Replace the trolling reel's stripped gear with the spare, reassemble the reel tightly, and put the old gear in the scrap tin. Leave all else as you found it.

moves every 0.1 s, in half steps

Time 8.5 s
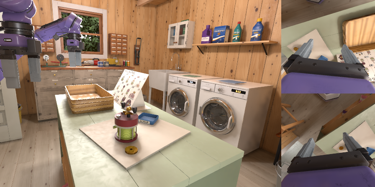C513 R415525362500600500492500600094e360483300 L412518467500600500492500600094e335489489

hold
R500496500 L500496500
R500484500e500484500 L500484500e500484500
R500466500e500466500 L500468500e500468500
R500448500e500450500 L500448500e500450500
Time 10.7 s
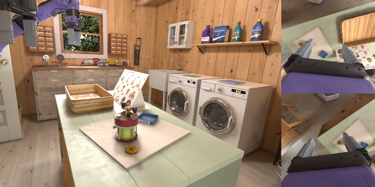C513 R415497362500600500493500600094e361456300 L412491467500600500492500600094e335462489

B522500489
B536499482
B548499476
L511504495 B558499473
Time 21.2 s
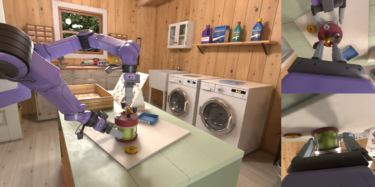C513 R475588419571556543448500586094e427502332 L487553420500600499485501599030e425483475

R500500500500500500460
R500500500500500500460
R500500500500500500460
R500500500500500500490
R500500500500500500490
R500500500500500500490
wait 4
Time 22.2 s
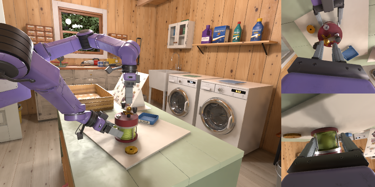C513 R475588419571556543448500585081e427502332 L486553420500600499485501599030e425483475

L504504494500516500500
L506506489502530499500
L506506489502530499500
L503506492
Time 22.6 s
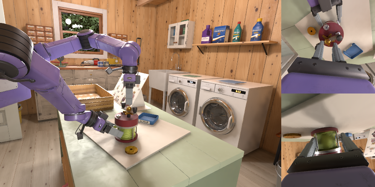C513 R475588419570556543448500585081e427502332 L487554418500600500498500600030e426483474

L501518497500508500500
L500534500
L500540500
L500538500
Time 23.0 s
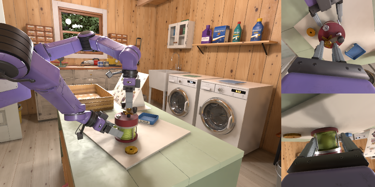C513 R475588419570556543448500585081e427502332 L487558418500600500500500600030e427484474

hold
hold
L500504500
hold
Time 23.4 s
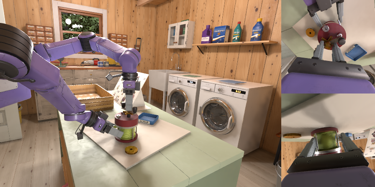C513 R475588419570556543448500585081e427502332 L487561418500600500500500600030e428486474

L500500500500500500470
L500500500
hold
hold
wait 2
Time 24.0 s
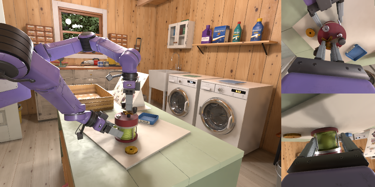C513 R475588419570556543448500585081e427502332 L487561418500600500500500600021e428486474

L500500500500452500500
L500500500500406500500
L500500500500366500500
L500500500500352500500
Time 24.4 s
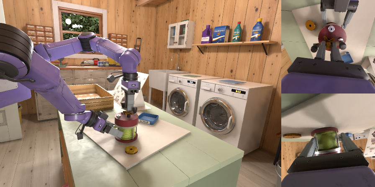C513 R475588419570556543448500585081e427502332 L487561418500600500453500588021e428486474

L500500500500346500500
L500500500500346500500
L500500500500346500500
L500500500500346500500
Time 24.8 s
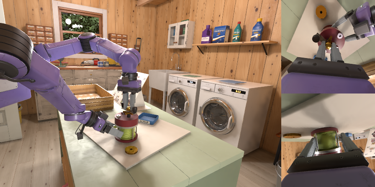C513 R475588419570556543448500585081e427502332 L487561418500600500402500522021e428486474

L500498500500346500500
L502498499500346500500
L502498499500346500500
L502498499500344500500
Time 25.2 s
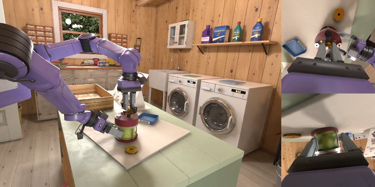C513 R475588419570556543448500585081e427502332 L487561418500600500413500450021e428487474

L502498499500344500500
L502498499500344500500
L502498499500346500500
L502498499499346498500
